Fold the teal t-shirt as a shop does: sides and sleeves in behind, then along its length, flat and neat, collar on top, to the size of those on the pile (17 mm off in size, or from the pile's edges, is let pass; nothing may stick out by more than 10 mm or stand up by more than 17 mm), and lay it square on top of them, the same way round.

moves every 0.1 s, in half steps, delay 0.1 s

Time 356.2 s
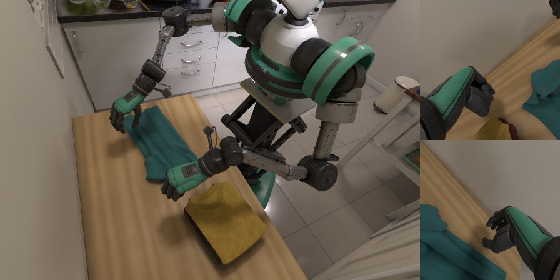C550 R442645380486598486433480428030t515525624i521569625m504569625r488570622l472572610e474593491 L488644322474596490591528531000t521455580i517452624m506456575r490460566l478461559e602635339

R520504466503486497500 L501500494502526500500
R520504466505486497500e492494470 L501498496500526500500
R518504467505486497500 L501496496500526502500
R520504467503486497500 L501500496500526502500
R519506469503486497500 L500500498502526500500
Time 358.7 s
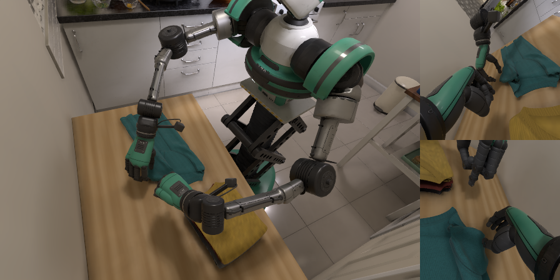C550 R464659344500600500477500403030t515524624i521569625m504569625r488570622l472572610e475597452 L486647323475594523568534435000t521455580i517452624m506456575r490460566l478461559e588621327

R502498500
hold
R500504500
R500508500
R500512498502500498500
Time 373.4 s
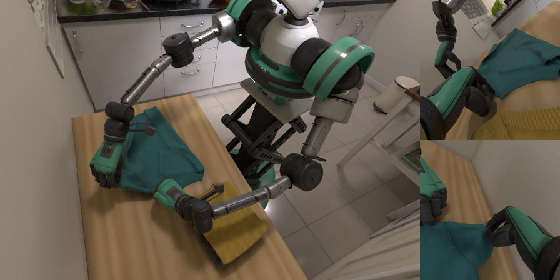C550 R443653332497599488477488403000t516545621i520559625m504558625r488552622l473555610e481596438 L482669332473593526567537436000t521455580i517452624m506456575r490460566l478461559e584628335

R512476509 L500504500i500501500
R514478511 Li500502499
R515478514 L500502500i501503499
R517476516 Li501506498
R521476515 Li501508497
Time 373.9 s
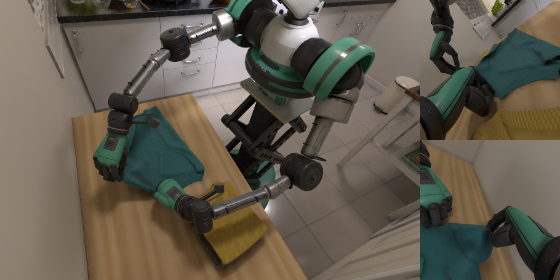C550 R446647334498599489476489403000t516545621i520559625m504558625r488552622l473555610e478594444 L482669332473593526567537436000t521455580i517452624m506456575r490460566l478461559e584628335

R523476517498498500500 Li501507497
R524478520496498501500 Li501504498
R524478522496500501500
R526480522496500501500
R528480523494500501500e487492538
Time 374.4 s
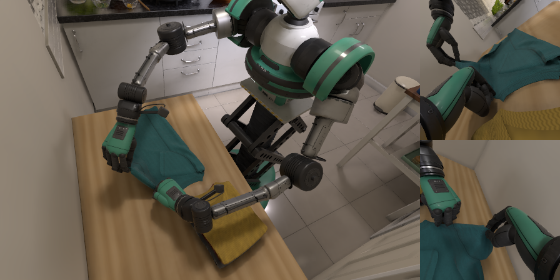C550 R452641339497599486477486404000t516545621i520559625m504558625r488552622l473555610e474593453 L482669332473593526567537436000t521455580i518457622m506456575r490460566l478461559e584628335

R530482523494500501500 Li500502499
R527484525494500501500
R527490525494500501500 Li500503499
R529492525494500501500
R529494525494500501500 Li501503498
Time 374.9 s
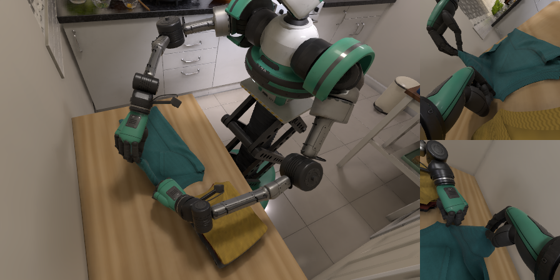C550 R460637345495598480477480405000t516545621i520559625m504558625r488552622l473555610e472592463 L482669332473593526567537436000t521455580i518457622m506456575r490460566l478461559e584628335

R528496523494500501500
R528500523494500501500
R528500523494498501500
R528504523494498501500 Li500503499
R526506522491500502500
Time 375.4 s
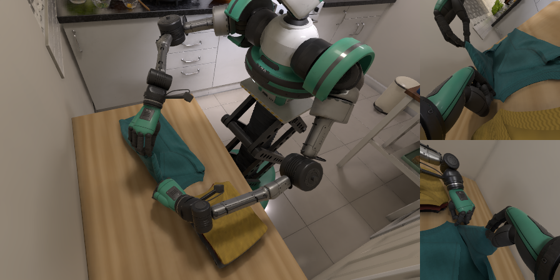C550 R467636351494597475477474406000t516546621i520560625m504558625r488552622l473555610e472595472 L482669332473593526567537436000t521456580i519459621m506456575r490460566l478461559e584628335

R526508522493500503500e503508531 Li500504499
R526508522494500501500
R526508522494500501500
R521506517494500501500 Li501504497
R510504508 Li500503498
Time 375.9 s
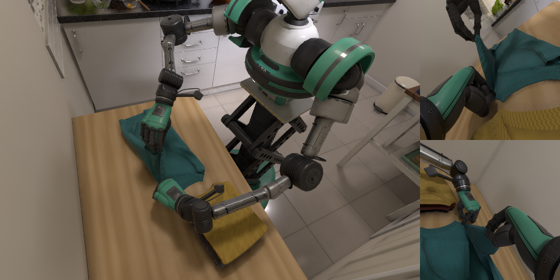C550 R474638357493594468478467408000t516546621i520560625m504558625r488552622l473555610e473598480 L482669332473593526567537436000t521456580i518460622m506456575r490460566l478461559e584628335

Li500502499
Li499499500
hold
Li499498501
R500498500
hold
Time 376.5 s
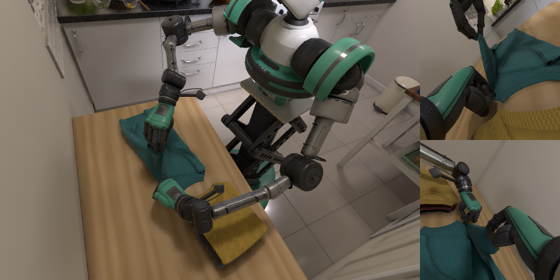C550 R475639358492594466478465409000t516546621i520560625m504558625r488552622l473555610e473599482 L482669332473593526567537436000t521456580i519460621m506456575r490460566l478461559e584628335

hold
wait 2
R509506506498500502500
R517512514496500501500 Li499499500
R518516518496500501500 Li499498500
R519516517496500501500
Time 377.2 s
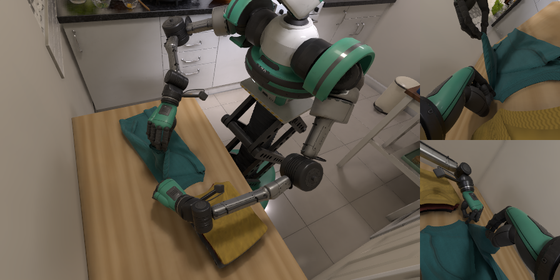C550 R478640360492593464478464409000t516546621i520560625m504558625r488552622l473555610e474600483 L482669332473593526567537436000t521456580i519459621m506456575r490460566l478461559e584628335

R519516515496500501500 L500502500
R519516515494500501500 Li499500501
R519516517493500503500 Li500501500
R517516516
R517516514496500501500
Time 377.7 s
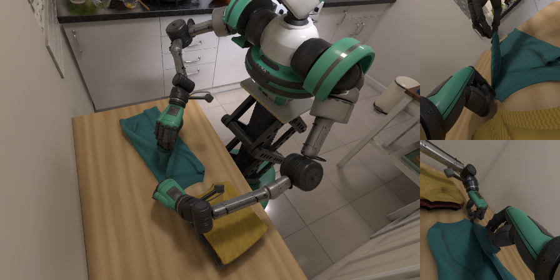C550 R483645364490591460479459411000t516546621i520560625m504558625r488552622l473555610e477605489 L482669332473593526567537436000t521456580i518458622m506456575r490460566l478461559e584628335

R516516512496500501500 L500504500
R514516511496500501500
R512518511496500501500 Li500501499
R512520511496500501500 L500502500i500502499
R510518508496500501500
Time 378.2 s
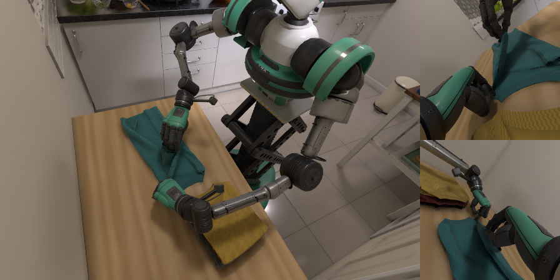C550 R487649367489589456479455413000t516546621i520560625m504558625r488552622l473555610e481609493 L482669332473593526567537436000t521456580i518458621m506456575r490460566l478461559e584628335

R511518507494500501500e510510510 Li500503499
R508520508e512510511
R508520508496500501500e514514511
R507520506496500501500 Li500503499
R507520506496500501500
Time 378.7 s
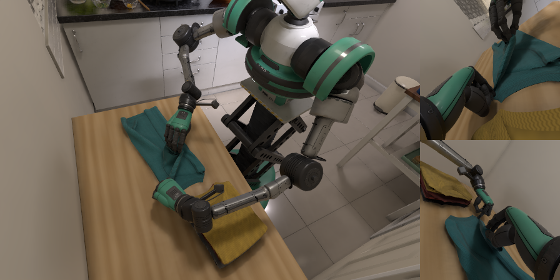C550 R489655368489587452480451415000t516546621i520560625m504558625r488552622l473555610e484613496 L482669332473593526567537436000t521456580i519460621m506456575r490460566l478461559e584628335

R507520504496500501500 Li500502499
R505520505496500501500 L500504500
R505518505496500501500
R503512503 Li500500499
L502502498
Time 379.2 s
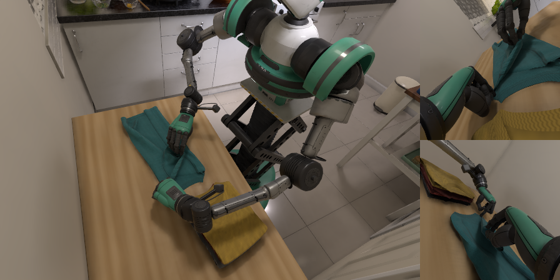C550 R491660370488585449480447417000t516546621i520560625m504558625r488552622l473555610e488617498 L482669332473593526567537436000t521456580i519460621m506456575r490460566l478461559e584628335

R500500500 Li500499500
hold
L500504500i500502500
L500502500
Li500503499
hold
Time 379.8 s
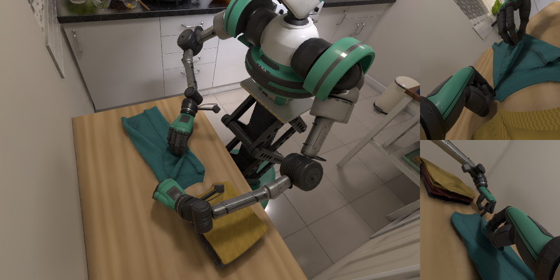C550 R491660370488585449480447417000t516546621i520560625m504558625r488552622l473555610e489618498 L482669332473593526567537436000t521456580i519460621m506456575r490460566l478461559e584628335

Li500501499
R500504500498500502500
R502510502496498501500
R503512503494498501500
R502510502 Li500501500
R502506500498500502500t503519490i500482493m500492496r500501500
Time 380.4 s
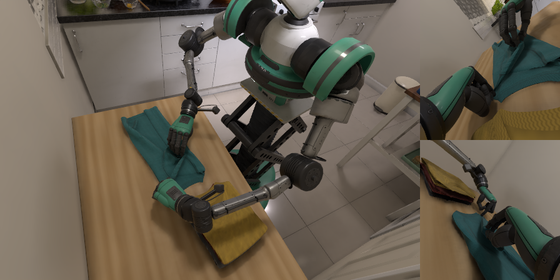C550 R491662370487584446481445419000t516546621i520560625m504558625r488552622l473555610e491620499 L482669332473593526567537436000t521456580i519459621m506456575r490460566l478461559e584628335

Rt501507497i500490496m500497498r500505500l500504500
Rt499492502i500499499m500502500r500508500l500505499
Rt498486504i500502500m500504501r500508500l501505499
Rt499485503i500503500l500506500 Li499500500
Rt500491501m500502500 Li500499500
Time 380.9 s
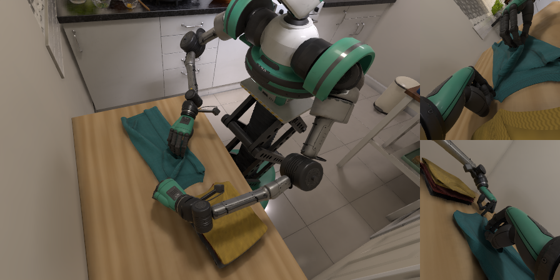C550 R491662370487583446481444419006t515539623i521559625m504560625r488560622l473559609e492621500 L482669332473593526568537436000t521456580i519460621m506456575r490460566l478461559e584628335

Rt500498500i500501500r500501500
Li499498500
Rt500499500i500501500m500502500r500502500l500502500
R500498500t500499500
R500496500t500496500i500504500m500504500r500504500l500504500 Li499500500
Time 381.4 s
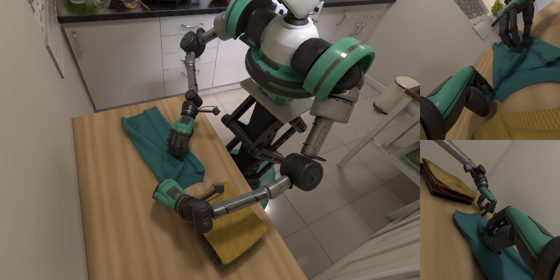C550 R491662370487583446481444419017t515531624i521562625m504563625r488563622l473565609e492621500 L482669332473593525568537436000t521456580i518458621m506456575r490460566l478461559e584628335

R500496502t500497500i500503500 Li500501500
R500496502t500496500i500504500m500504500r500504500l500504500 Li500502500
R500496502 Li500502499
R500494502t500497500i500503500m500503500r500503500l500503500 Li500502499
R502494502
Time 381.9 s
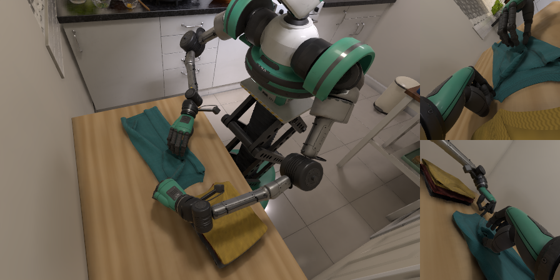C550 R491661370487583446481444419026t515526624i521567625m504568625r487568622l472569609e492620500 L482669332473593526568537436000t521456580i519459621m506456575r490460566l478461559e584628335

R501494504t500497500i500503500m500503500r500503500l500503500
R501494506m500502500
R502492509t500497500i500503500m500502500r500502500l500503500
R504490509
R504490511m500501500r500501500
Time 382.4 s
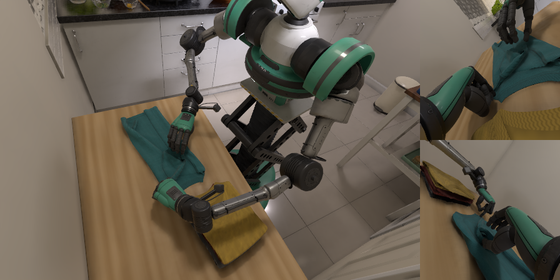C550 R492659372487583446481444419034t515522624i521571625m504571625r487572622l472574609e492619501 L482669332473593526567537436000t521456580i519460621m506456575r490460566l478461559e584628335

R502490511m500501500r500501500
R503486507 Li500502499
R503482505504502499500
R502480502509504498500
R502476502511506496500
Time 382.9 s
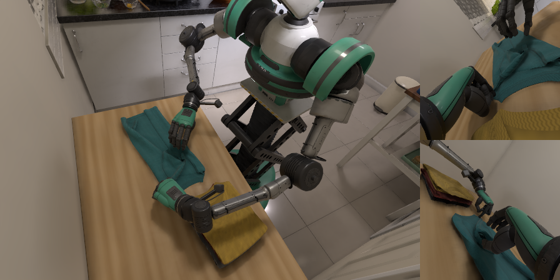C550 R492656374487584447480446418036t515522624i521572625m504572625r487573622l472574609e491616503 L482669332473593526567537436000t521456580i519460621m506456575r490460566l478461559e584628335

R502472502513508495500
R502472502515508495500e473476482
R497474503515508495500
R494478509513510495500
R488478516513514497500i500499500m500499500r500499500
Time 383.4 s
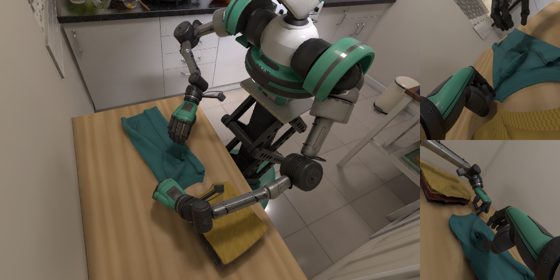C550 R492649376487590459472457414036t515522624i521572625m504572625r487573622l472574609e485611500 L482669332473593526568537436000t521456580i519460621m506456575r490460566l478461559e584628335

R481478520511516496500
R476478525511520496500t500502500l500499500
R473478531511520496500t501507499i500497500m500499500r500499500
R470484532512522494500t500502500i500499500
R469486530510522494500t501506499i500497500m500498500l500499500
